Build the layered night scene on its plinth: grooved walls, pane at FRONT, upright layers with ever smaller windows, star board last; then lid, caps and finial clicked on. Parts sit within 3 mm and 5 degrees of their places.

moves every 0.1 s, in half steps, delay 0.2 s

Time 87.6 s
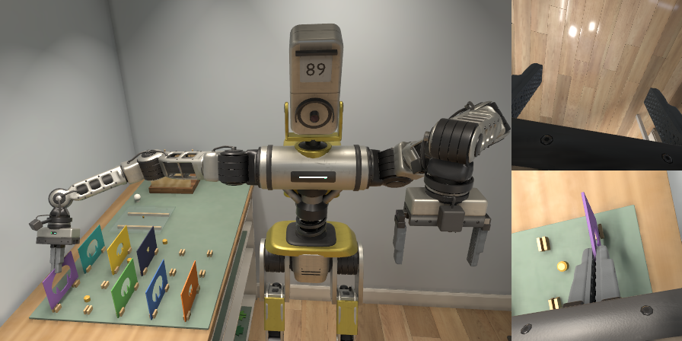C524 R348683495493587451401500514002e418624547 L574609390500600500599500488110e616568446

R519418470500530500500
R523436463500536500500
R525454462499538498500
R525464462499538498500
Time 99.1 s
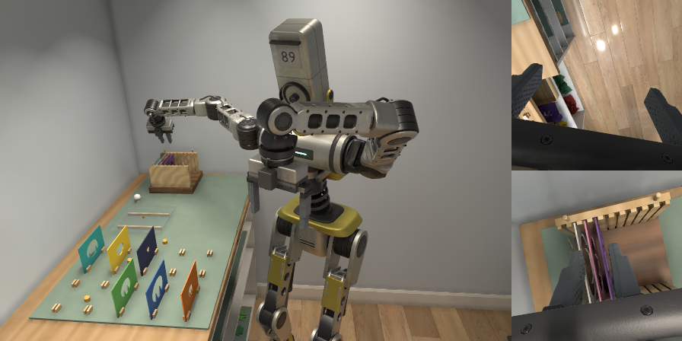C524 R398658696508587549599499486027e463608650 L510609430500600500579500439110e576568457

hold
R497500497502498499500
R486500485499492498500
R468500467499484498500
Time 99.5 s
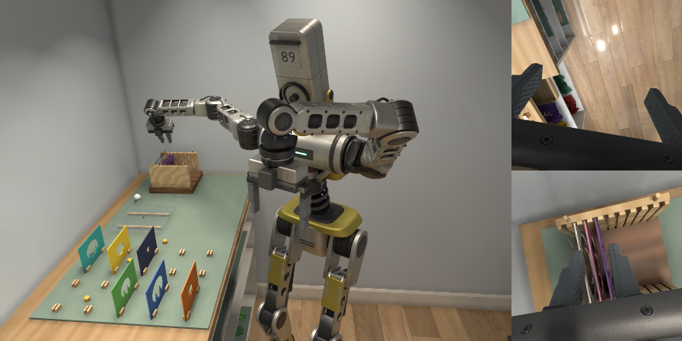C524 R398658696508587549599499486027e463609650 L510609430500600500579500439110e576568457

R445500442497472497500
R425502414496460493500
R412502387495450491500
R404504358495440491500
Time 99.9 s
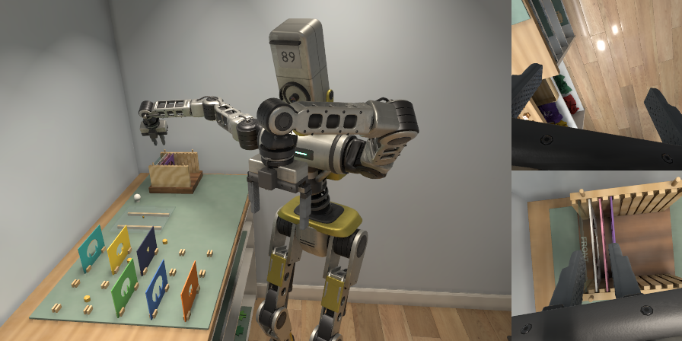C524 R389658687502587549600497502027e460608648 L511608430500600500579500439110e576568457

R403508331495432489500
R408512303494424487500
R418514278496416486500
R435516257496408486500
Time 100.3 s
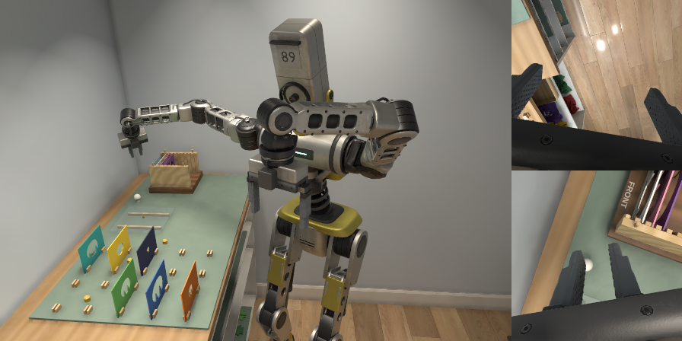C524 R369659654488589543588490546027e449609641 L511609430500600500579500439110e576568457

R460518242494404485500
R488520232493402488500
R517520229493400489500
R544516231493400489500
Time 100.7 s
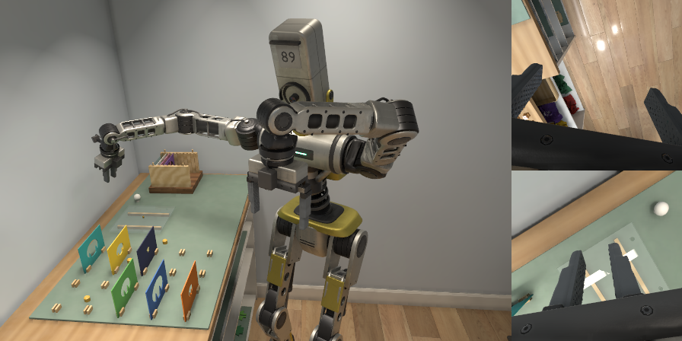C524 R357663601473593526537485592027e436614626 L510609430500600500579500439110e576568457

R570512241492400492500e467544407
R591508258488404495500e476546409
R607504281487410497500e485546413
R615494304484416500500e492544415
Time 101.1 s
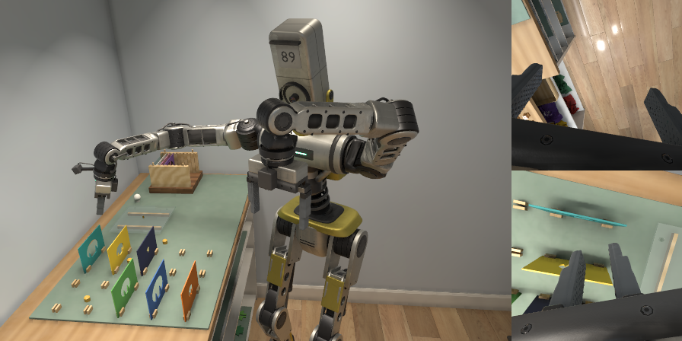C524 R369666545470596499464490593027e426622607 L510609430500600500579500439110e576568457

R619488327484424502500e500542423
R618484353482434503500e505540426
R612480375482442503500e510536435
R603480398482450503500e512532443
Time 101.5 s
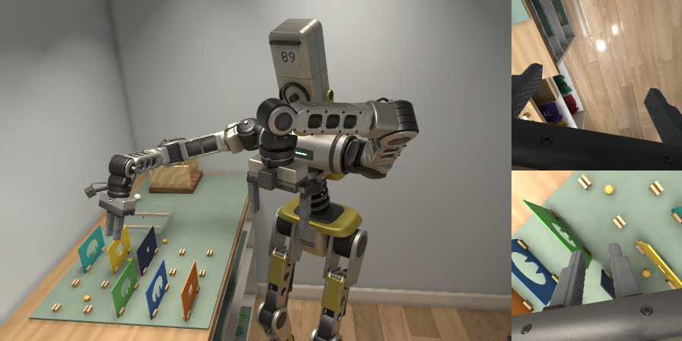C524 R393665504479594473417498556027e424631588 L510608430500600500579500439110e576568457

R590478418485458504500e514530453
R573480439486466504500e512524461
R555484456488476503500e511520472
R538490473492484500500e507512481
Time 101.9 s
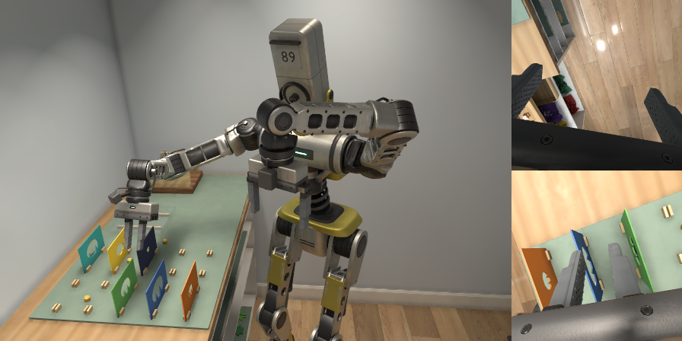C524 R415660483489589456403500524027e427638575 L510608430500600500579500439110e576568457

R519494487496492499500e504506491
hold
R500500500500500500500
hold
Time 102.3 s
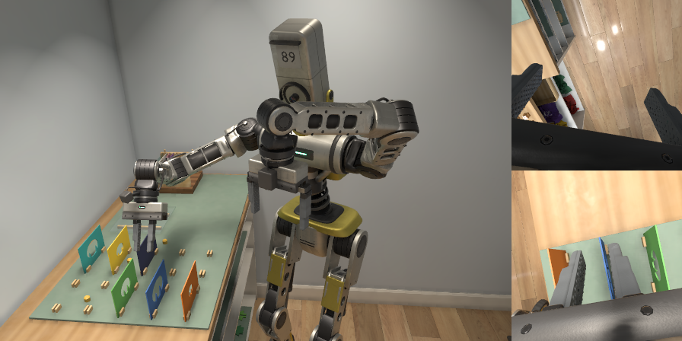C524 R421658478493587450401500514027e428641571 L510609430500600500579500439110e576568457

hold
R500516500
R500536500
R500562500
R501580502
R501586502
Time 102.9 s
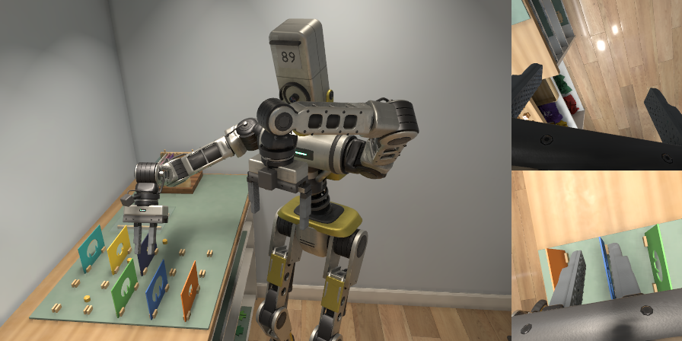C524 R421662478493587451401500514027e429643571 L510609430500600500579500439110e576568457

R500582500501500502500
R502572499
R502558499
R501544502
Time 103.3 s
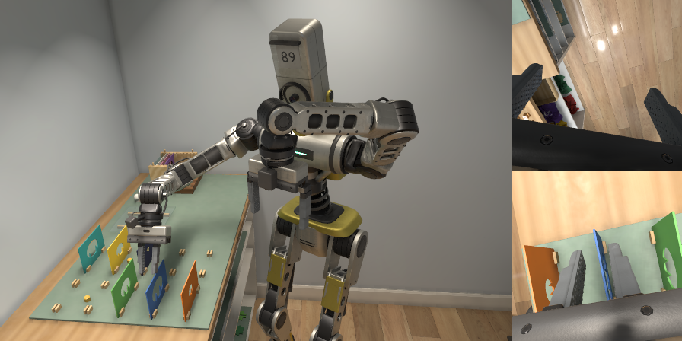C524 R421679478493587451401500514027e431649575 L510609430500600500579500439110e576568457

R501530502
R500516500
hold
hold
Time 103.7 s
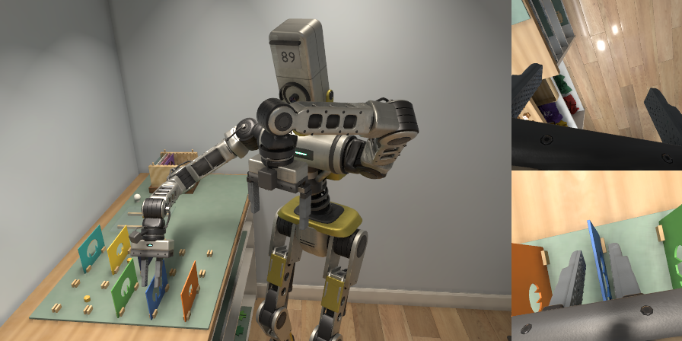C524 R422689478493587451401500514027e433653576 L510609430500600500579500439110e576568457

R500498500500500500474
hold
hold
hold
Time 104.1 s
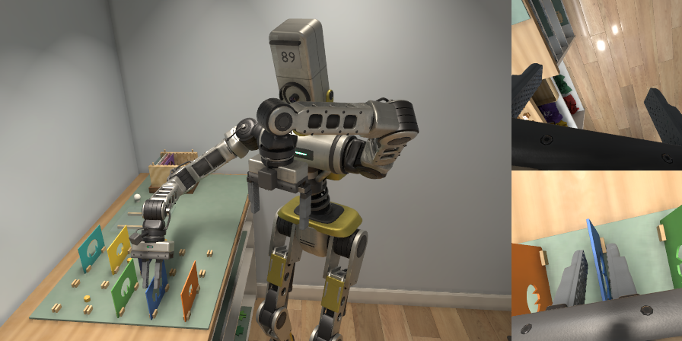C524 R422690478493587451401500514007e433653576 L510609430500600500579500439110e576568457

R500496500
R500480500
R500460500
R499432502
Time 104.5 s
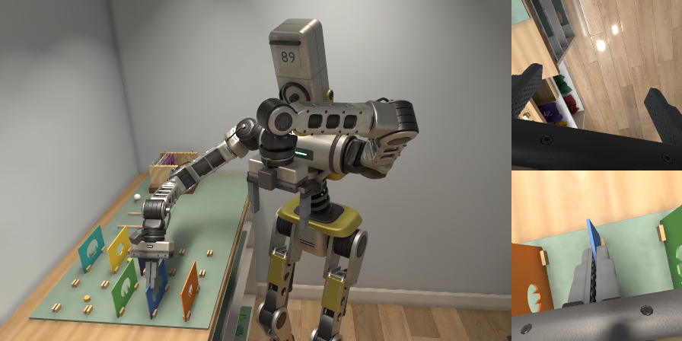C524 R422689478493587451401500514003e433653576 L510609430500600500579500439110e576568457

R494414508500504500500
R481406524500512500500
R470414541500520500500
R457434557500528500500
